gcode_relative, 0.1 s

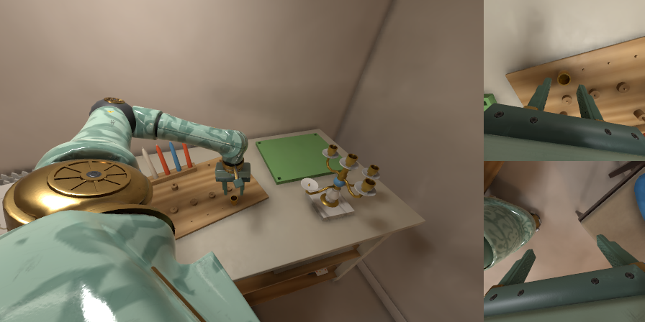R 304 -399 772, 0 0 -100, 58 -82 0, 110. L 355 396 891, -2 0 -100, -76 65 1, 46. Base. Head 50 41. Camera 117 65 1391, 48 58 -66, 77 -64 0

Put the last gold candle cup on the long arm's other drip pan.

T2 G91 G1 X0.2 Y0.4 Z-11.5 A-0.2 B-0.2 C0.0 S46.4
